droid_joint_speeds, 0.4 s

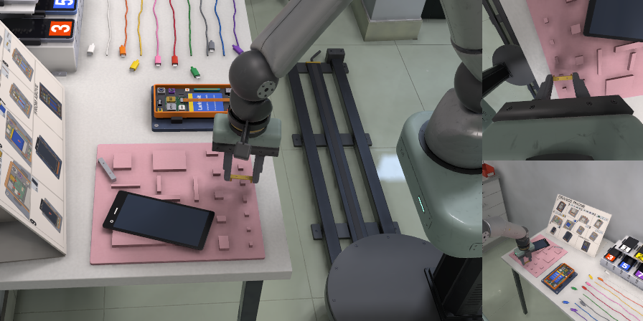R joints 7 25 24 113 -14 44 -57, 490 99 34, 0 0 -100, 99 -14 0, 39. Torso joints 415. Camera 645 897 918, -13 -68 -72, -99 10 8

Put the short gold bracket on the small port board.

[0.07, -0.15, -0.14, 0.01, 0.17, 0.11, 0.37, 0.66, 0.000]
